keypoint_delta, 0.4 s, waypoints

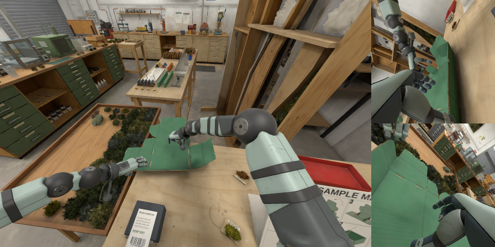R -58 573 435, 0 100 1, -87 0 49, 49, tips 13 -3 104, 12 81 105, 5 37 62, -8 34 56. L -221 564 283, 14 93 34, -82 30 -49, 66, tips 12 0 105, 18 -78 106, 3 -79 105, -10 -79 102. Base. Head 0 43. Camera 664, 0 68 73, 100 0 0

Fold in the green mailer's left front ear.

R501502504500500499500500500t500500500i500500500m499500500r500500500 L500502503501501500501501500t500500500i500500500m500500500r500500500 B500500500
